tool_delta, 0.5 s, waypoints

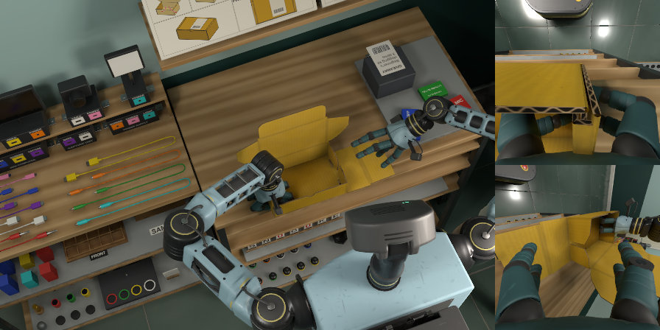R 218 1584 859, -76 61 -22, -59 -79 -17, 112, tips 18 -66 131, 19 66 131, -19 65 131, -19 -66 131. L -63 1691 770, 0 100 0, -95 0 -31, 6, tips 19 13 108, 19 -9 106, -19 -9 106, -19 13 108. Base. Camera 2504, -7 88 47, 100 8 0

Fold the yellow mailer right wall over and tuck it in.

R564465510472455524463t500519500i500479500m500479500r500521500 L501500510500501500494t500498498i500502499m500502499r500495497 B500500500
